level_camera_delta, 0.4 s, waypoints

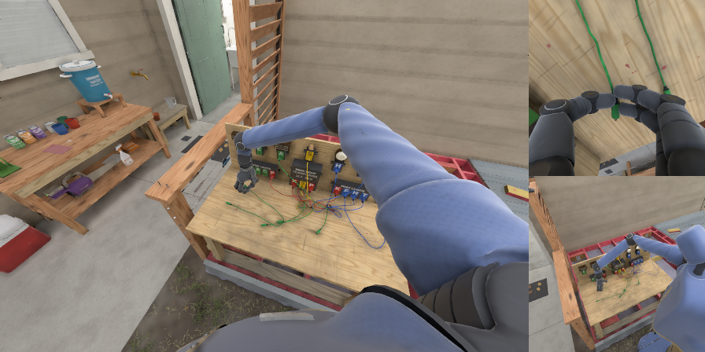R -106 834 690, -3 100 2, -83 -1 -56, 0, tips 0 -14 158, 15 4 159, -15 13 160. Camera 912, 0 72 69, 100 0 0

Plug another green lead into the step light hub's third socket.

R560489532501571500500t500512493i500491494m500489494
